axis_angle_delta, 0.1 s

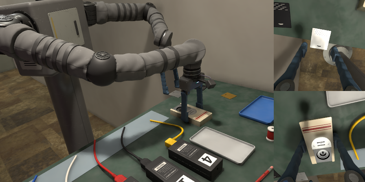R 597 16 20, -2 1 -100, -48 -88 0, 79. L 463 225 26, 11 -5 -99, -45 -90 0, 74. Camera 731 -763 495, -38 83 -41, 92 37 -13

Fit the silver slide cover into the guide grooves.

right position: 0.0 0.0 0.0; gripper: 6.0
left position: 0.1 0.2 -1.3; rotation: -0.04 -0.01 -1.00 0.5
